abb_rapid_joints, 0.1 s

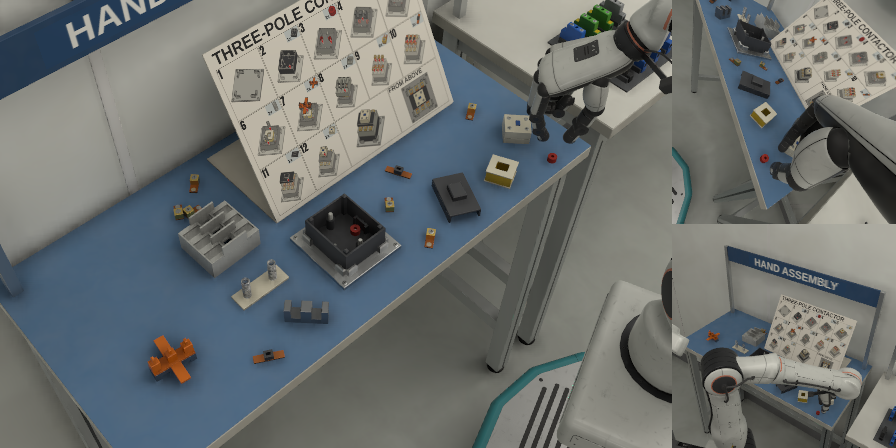R joints 60 -9 126 20 75 -120, 359 -252 53, -1 0 -100, 94 34 0, 9, tips 21 45 177, 22 88 179, 9 62 105, -14 57 94, -31 56 85. Torso joints 337. Base. Camera 230 835 1115, 28 -55 -79, -89 -45 0
MoveAbsJ [60.2,-9.1,125.6,20.2,75.1,-120.1], vmax, fine, tool0;
g_MoveTo 9.0;
Set_thumb [21.3,44.9,177.0];
Set_index [22.1,88.1,178.6];
Set_middle [9.1,62.2,105.2];
Set_ring [-14.0,56.9,93.7];
Set_little [-30.6,55.9,84.6];
Set_torso [336.6];
Set_base [0.0,0.0,0.0];

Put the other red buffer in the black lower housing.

MoveAbsJ [60.0,-9.8,126.8,20.7,74.4,-120.2], vmax, fine, tool0;
g_MoveTo 9.1;
Set_index [21.9,88.6,178.7];
Set_middle [9.1,62.0,105.1];
Set_ring [-14.0,56.9,93.8];
Set_little [-30.4,55.9,84.7];
Set_base [0.0,-0.1,0.0];
